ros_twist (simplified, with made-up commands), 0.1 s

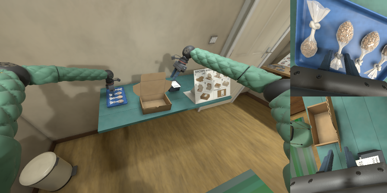R 885 -162 231, -13 39 -91, 95 30 -1, 31. L 879 385 21, -1 0 -100, -88 -47 1, 34. Base. Head 4 39. Camera 151 15 614, 77 6 -64, 8 -100 1

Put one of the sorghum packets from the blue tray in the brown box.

right_twist: {linear: {x: 0.000, y: 0.000, z: 0.000}, angular: {x: 0.00, y: 0.00, z: 0.00}}
right_gripper: {position: 0.031}
left_twist: {linear: {x: 0.000, y: 0.000, z: 0.000}, angular: {x: 0.00, y: 0.00, z: 0.00}}
left_gripper: {position: 0.034}
cmd_vel: {linear: {x: 0.000, y: 0.000}, angular: {z: 0.00}}
head: {pan: 0.00, tilt: 0.00}
